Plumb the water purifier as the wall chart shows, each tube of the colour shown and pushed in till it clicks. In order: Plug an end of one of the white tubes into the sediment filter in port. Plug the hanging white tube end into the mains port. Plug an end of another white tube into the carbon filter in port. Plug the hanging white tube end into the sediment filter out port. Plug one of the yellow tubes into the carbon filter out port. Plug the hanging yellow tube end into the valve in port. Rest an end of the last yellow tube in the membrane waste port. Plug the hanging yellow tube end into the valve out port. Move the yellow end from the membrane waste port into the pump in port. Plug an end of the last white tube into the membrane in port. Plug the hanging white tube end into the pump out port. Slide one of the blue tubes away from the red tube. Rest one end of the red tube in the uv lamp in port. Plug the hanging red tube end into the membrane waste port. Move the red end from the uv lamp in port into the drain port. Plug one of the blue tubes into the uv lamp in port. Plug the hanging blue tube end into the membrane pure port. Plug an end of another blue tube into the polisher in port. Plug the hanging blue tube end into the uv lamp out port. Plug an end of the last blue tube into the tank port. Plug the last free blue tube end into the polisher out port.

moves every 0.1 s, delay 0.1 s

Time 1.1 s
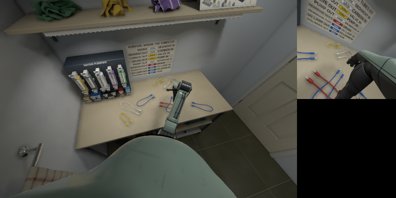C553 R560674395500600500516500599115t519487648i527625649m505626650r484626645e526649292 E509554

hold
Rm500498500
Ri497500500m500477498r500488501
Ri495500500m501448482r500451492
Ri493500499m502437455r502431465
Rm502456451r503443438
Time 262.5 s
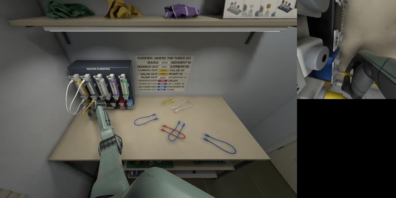C543 R370670406411516543512598487000t521542627i525567630m508554575r486551568e455630305 E437543

R502497511
R501497513
R500497515
R500495517
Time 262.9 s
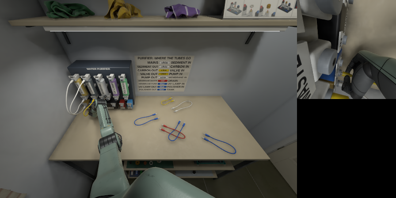C543 R370670408411516543512598487000t520542627i525567630m508554575r486551568e454627308 E437543

R500493515
R500490510
R499490510
hold
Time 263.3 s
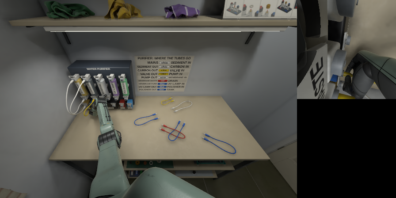C543 R370670411411517543512598486000t518544626i524568631m508554575r486551568e454624310 E437543

hold
R500492508
R500494505
R500496502
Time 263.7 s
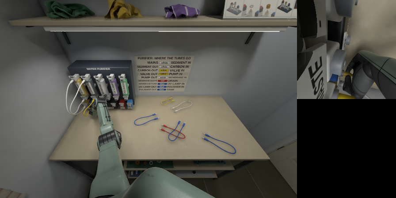C543 R370670410412517544512598486000t518544626i524568631m508554575r486551568e454625310 E437543

R500497500
R501499498501500500500
R500500495
R500501495
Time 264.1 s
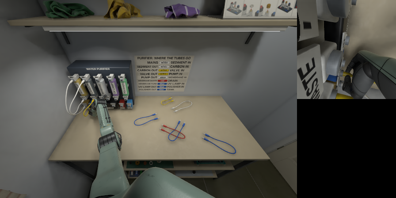C543 R370670409412516544512599487000t519543626i525568631m508554575r486551568e454627308 E437543

Rt507526485i507472480
R500500496
hold
R500499499 B500500500
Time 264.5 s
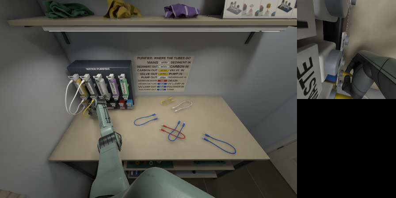C543 R369670409412516544512599488000t520543627i524567631m508554575r486551568e454627307 E437543

hold
hold
hold
R500499499
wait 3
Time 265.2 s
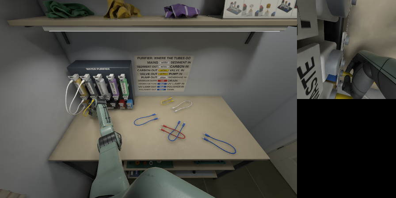C543 R369670409411516544512599487000t520543627i524567631m508554575r486551568e454627308 E437543

Ri507472479
R500500498t505522490i505476485m500500502r500500501
R500500497t502505505i500496502m500499506r500498505
R500501496t500483513i497519509m500499510r500497509
Rt500473513i496527509m499501509r500500508
Rt499471509i496530507m499500507r500499508
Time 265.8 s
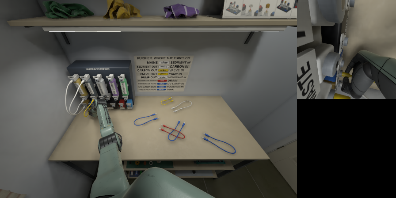C543 R369670408411516544512599488012t520534637i522578639m508553584r487549575e454628307 E437543

Rt499485503i498515503m500499505r500499507
Rt499496501i499504501r500499506
Rt500501500i500499500m500500501
R500500499
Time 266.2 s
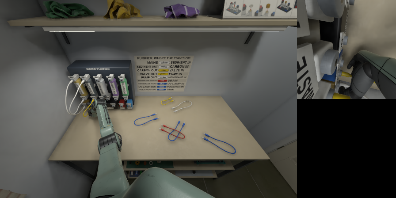C543 R369670408411516544512599487043t519513643i519599643m508552590r487547581e454628307 E437543

R502500499r500501501
R507500498
R512499497500500500500r500501500
R516497497
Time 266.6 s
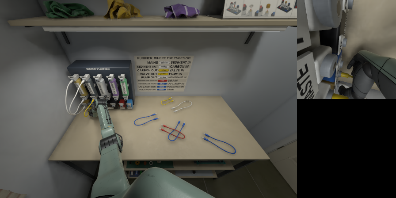C543 R372670408411516543512598487042t519514642i520598643m508553590r487548582e455629306 E437543

R519494497501499500500r500501499
R525491497503497499500r500500498
R531488496504496498500
R538482494505495498500
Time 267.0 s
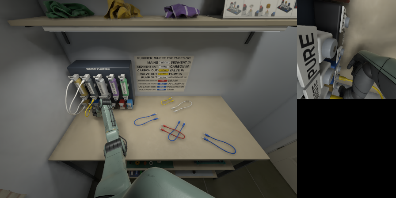C543 R382667406410517541514599490041t519515642i520598643m508553590r487549581e460634303 E437543

R545473492508493498500
R548467490510492497500
R546462490511492496500
R543458487513491496500
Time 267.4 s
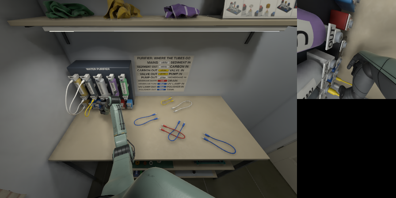C543 R401654402408517535519598504042t519515642i520598643m508553590r487548580e470642299 E437543

R540457483514491495500
R537456480515490494500
R534455476516489493500
R529453474518487491500
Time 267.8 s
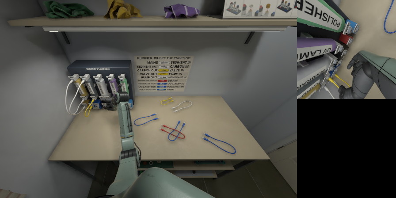C543 R419636393405519525526593528042t519515642i520598643m508553590r487548580e478646296 E437543

R524452473520485489500
R517451476521484488500
R510450481522483486500
R501451490523482485500
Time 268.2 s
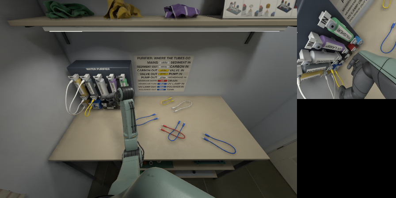C543 R428615381405530512531574560042t519515642i520598643m508553590r487548580e481645298 E437543

R493452499522482485500
R487455509522483485500
R483459517522484486500
R484467517518487489500
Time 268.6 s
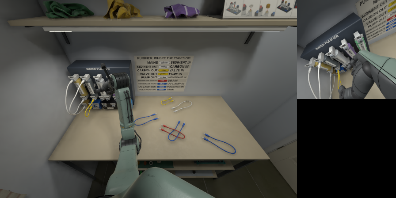C543 R425596382413550502525541588042t519515642i520598643m508553590r487548580e478635309 E437543

R488477513512491493500
R493488508507495496500
hold
hold
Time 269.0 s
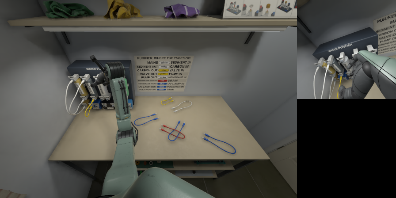C543 R421588387419559500517524595042t519515642i520598643m508553590r487548580e474625316 E437543

hold
B498500503
B494500510
B489500520
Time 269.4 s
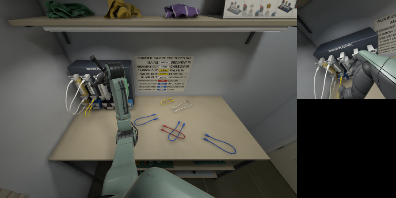C543 R421588387419558500518524595042t519515642i520598643m508553590r487548580e474626316 E437543

B484500529
R500499498 B479499538
B474499545
R499499499 B471499551
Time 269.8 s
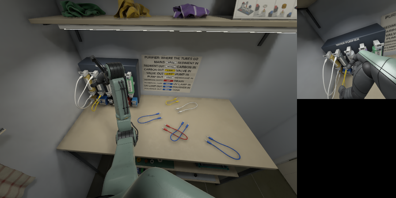C543 R421588387419558500518524595042t519515642i520598643m508553590r487548580e474626317 E437543

B468498556
B466498561
B464498561
B464498562
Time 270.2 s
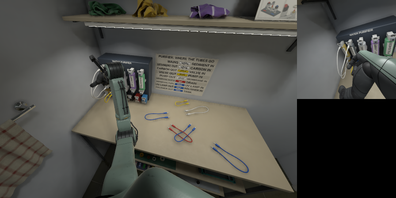C543 R421588387419558500518524595042t519515642i520598643m508553590r487548580e474626316 E437543

B464498563
R500500500 B465498560
B467498556
B471498552
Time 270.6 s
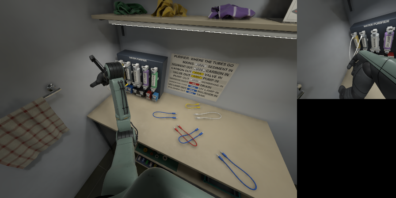C543 R421588387419558500518524595042t519515642i520598643m508553590r487548580e474626318 E437543

B474499545
B478499537
B483499530
R501500501 B488499522
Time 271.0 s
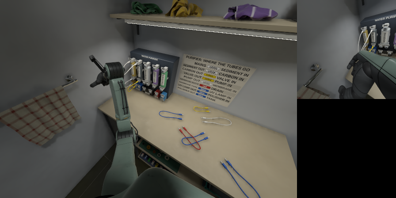C543 R421587387419558500518524595042t519515642i520598643m508553590r487548580e474626317 E437543

B494499511
R500501501 B496499501
B490500491
R501500500 B479500479
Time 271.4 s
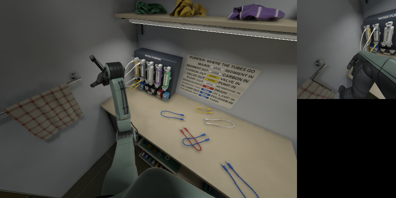C543 R421588387419558500518524595042t519515642i520598643m508553590r487548580e474626316 E437543

R505497499 B467500467
B457501457
R505498499 B450502449
B447502446
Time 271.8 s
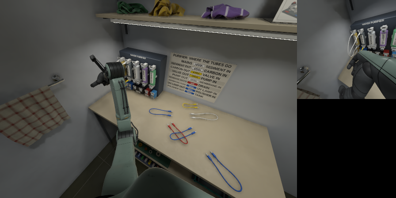C543 R422588387419558500518524595042t519515642i520598643m508553590r487548580e470626316 E437543

B446503446
B446503447
B450503452
B457502459
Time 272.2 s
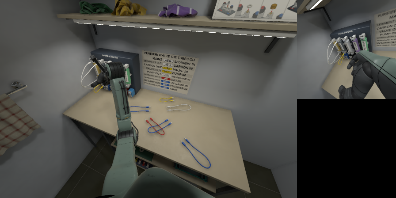C543 R422588387419558500518524595042t519515642i520598643m508553590r487548580e470626316 E437543

B466501468
B477501478
R495502500 B489501488
B501501493
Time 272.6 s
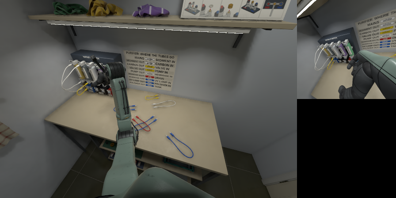C543 R422587387418558500518524595042t519515642i520598643m508553590r487548580e472626316 E436543

B512501486
R497501501 B522500471
R499501501 B529500458
R501500502 B535499450
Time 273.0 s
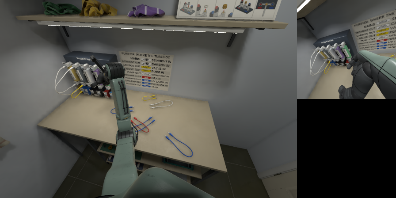C543 R421588387419558501518524595042t519515642i520598643m508553590r487548580e474626315 E437543

R501500501 B537499445
B536499446
B532499452
B526499460
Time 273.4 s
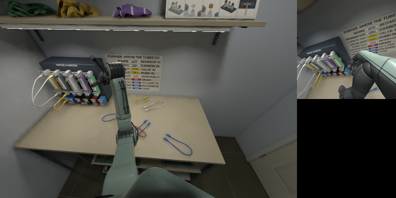C543 R422588387419558500518524595042t519515642i520598643m508553590r487548580e475626314 E437543

B518500473
R501499499 B508500489
R499499498
hold
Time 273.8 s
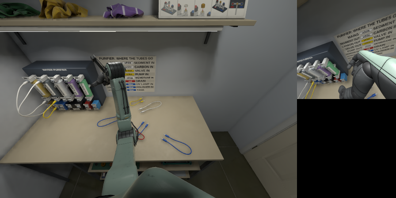C543 R422588387419558500518524595042t519515642i520598643m508553590r487548580e475626316 E437543

hold
hold
hold
hold
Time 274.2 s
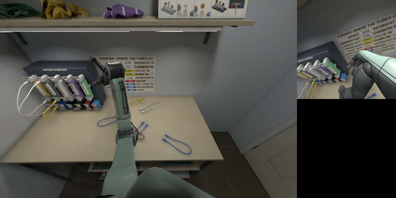C543 R421588387419558500518524595042t519515642i520598643m508553590r487548580e474626316 E437543

R501499499
hold
hold
hold
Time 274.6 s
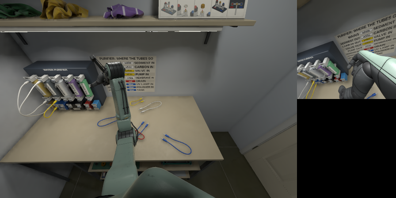C543 R421588387419558500518524595042t519515642i520598643m508553590r487548580e474626316 E437543

R500503500e500503500
R500509500e500509500
R500516500e500516500
R500522500e500521499
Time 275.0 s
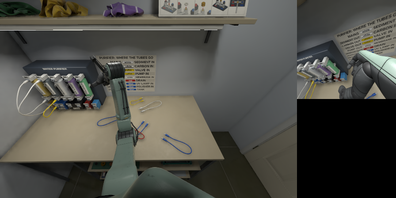C543 R421588387419558500518524595042t519515642i520598643m508553590r487548580e474625316 E437543

R500526500e501525497
R500523499e500523498
R500520499e500520500
R500520500e500520500
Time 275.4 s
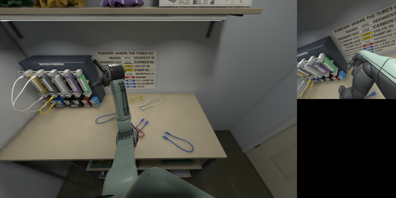C543 R421589387419558500518524595042t519515642i520598643m508553590r487548580e474626315 E437543

R500521500e500520500
R500520500e500520500
R500518500e500519501
R500519500e500520500
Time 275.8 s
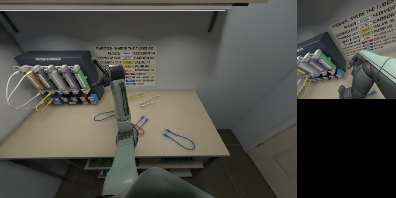C543 R421590387419558500518524595042t519515642i520598643m508553590r487548580e474626315 E437543

R500519500e500519500
R500519500e500519500
R500516500e499518502
R500512499e499514504
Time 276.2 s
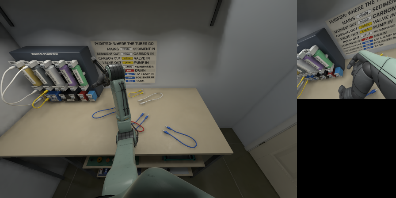C543 R421589387419558500518524595042t519515642i520598643m508553590r487548580e474626315 E437543

hold
hold
hold
R500501500
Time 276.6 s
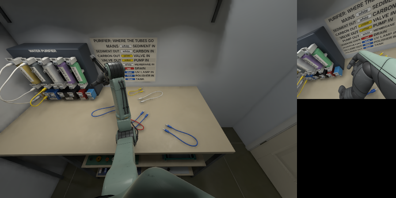C543 R421587387419558500518524595042t519515642i520598643m508553590r487548580e474626316 E437543

hold
E501500
E514500
E534500
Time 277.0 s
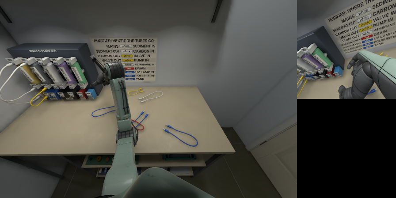C543 R422588387419558501518524595042t519515642i520598643m508553590r487548580e474626316 E437543

E549500
E545500
hold
hold
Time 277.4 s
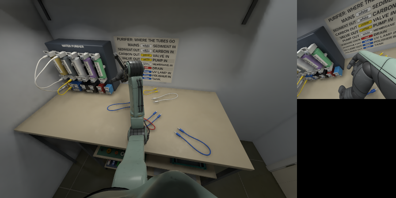C543 R451588399420558515535524591042t519515642i520598643m508553590r487548580e490626320 E447543

hold
hold
hold
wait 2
R506504504501498497500
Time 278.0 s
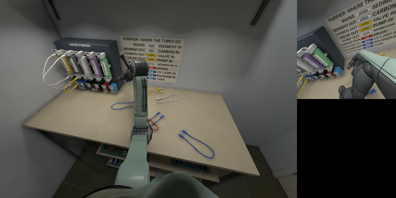C543 R456588400420558517537524590042t519515642i520598643m508553590r487548580e492626320 E449543

R513508509501496494500
R524514516502493490500
R534519521503489485500
R539522524504488483500
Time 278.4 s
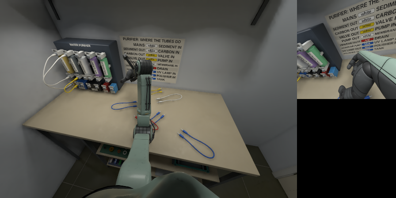C543 R464593405427567512532518593042t519515642i520598643m508553590r487548580e496624321 E449543

R541524525504488482500
R541525525504487481500
R541525525504487481500
R542525525505487481500
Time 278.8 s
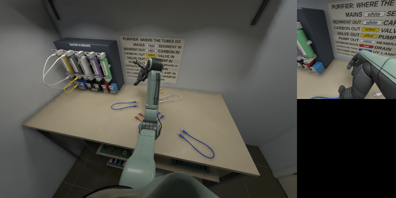C543 R483604416446584503515506599042t519515642i520598643m508553590r487548580e504619324 E449543

R541525524505487482500
R541525524505488481500
R541526524505488481500
R541526523505487481500
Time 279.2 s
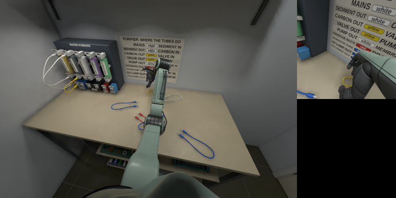C543 R502616427472596500495499600042t519515642i520598643m508553590r487548580e510612327 E449543

R541526522505487481500
R542526522505487480500
R541527521505487480500
R539526520505488481500
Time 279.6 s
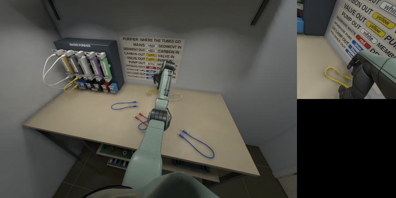C543 R522628436500600503473497596042t519515642i520598643m508553590r487548580e515605329 E449543

R537524518505489483500
R528517513505491487500
R517510508504494491500
R508505504502497495500
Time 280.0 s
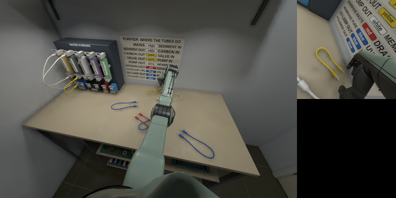C543 R537637443520597510458500591042t519515642i520598643m508553590r487548580e519598331 E449543

hold
hold
hold
hold
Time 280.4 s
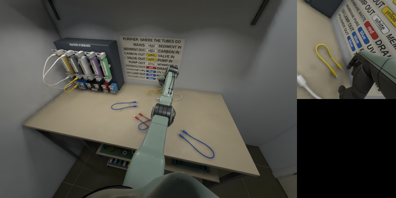C543 R539638444523597511457500590042t519515642i520598643m508553590r487548580e519597331 E449543

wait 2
R496504496500503500500
R492508492500507500500
R487514487500510500500
R485517485500512500500
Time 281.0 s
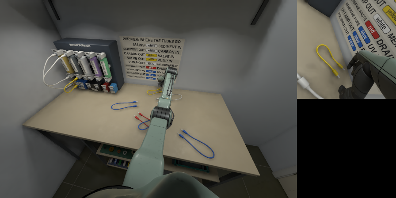C543 R537640442523597510462500592042t519515642i520598643m508553590r487548580e517603330 E449543

R489519488499510500500
R494516493500506499500
R498511497
R500508499
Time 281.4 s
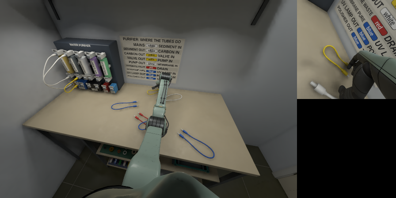C543 R533647437525597507475500597042t519515642i520598643m508553590r487548580e512615325 E449543

hold
hold
hold
R501502501500502500500t501502497i500498497
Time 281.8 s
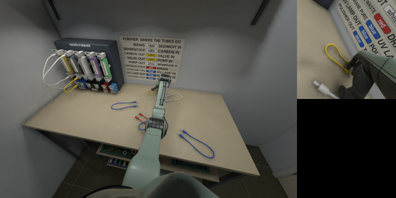C543 R532649437525596507475500597042t519514642i520598643m508553590r487548580e512616324 E449543

R501504501500504500500t502505492i501495492
R501505501500505500500t502505492i501495492
R502505501500505500500t502504492i502496492
R502504500500505500500t501504493i501496494
